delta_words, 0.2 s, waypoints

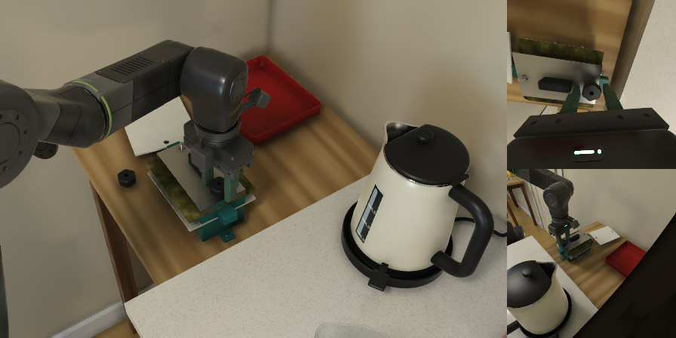R -37 723 632, 0 100 0, 74 0 -68, 43. Camera 838, 2 73 68, 100 -3 0

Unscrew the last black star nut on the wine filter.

R down 1 cw 2
